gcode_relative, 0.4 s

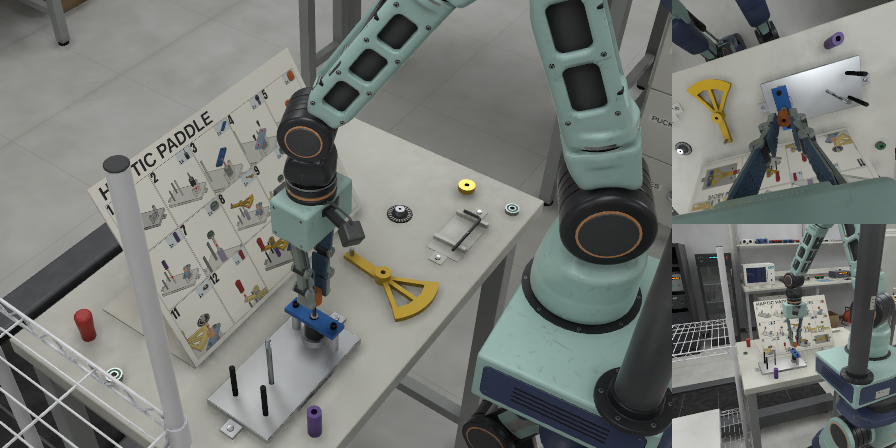R 355 124 120, 0 0 -100, 11 99 0, 19. Base. Camera -88 796 1008, 38 -62 -69, -86 -52 0

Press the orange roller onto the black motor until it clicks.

G91 G1 X-0.4 Y-0.3 Z-8.6 A0.0 B0.0 C0.0 S0.0
